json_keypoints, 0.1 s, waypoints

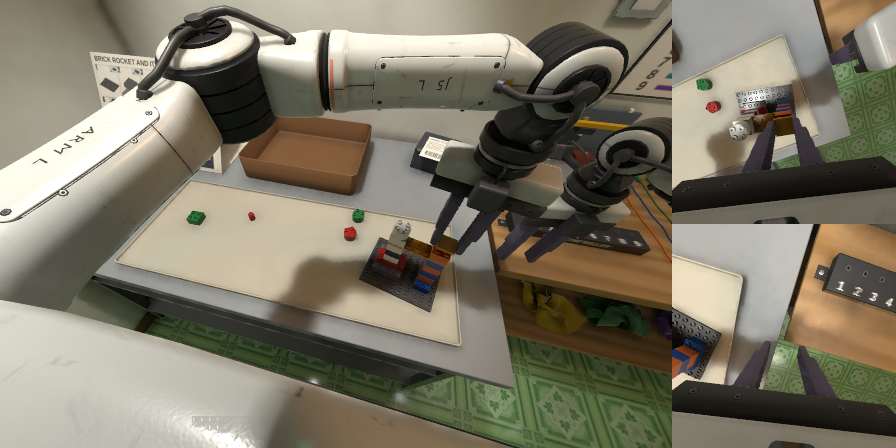R 493 -289 67, 0 0 -100, 15 -99 0, 48. L 415 -113 161, 0 0 -100, -23 -97 0, 31. Base. Head 14 52. Camera 143 19 500, 60 15 -78, 25 -97 0
{"right": {"points": [492.8, -289.1, 186.9, 487.5, -255.0, 67.0, 497.9, -322.4, 66.8]}, "left": {"points": [415.0, -112.8, 281.1, 409.5, -137.4, 161.1, 421.2, -88.0, 161.2]}, "base": [0.0, 0.0, 0.000], "head": [0.250, 0.900]}

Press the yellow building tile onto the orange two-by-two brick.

{"right": {"points": [492.9, -288.8, 186.5, 487.9, -254.8, 66.6, 497.9, -322.3, 66.5]}, "left": {"points": [416.0, -113.1, 278.6, 413.6, -122.3, 158.6, 418.3, -102.9, 158.7]}, "head": [0.244, 0.900]}
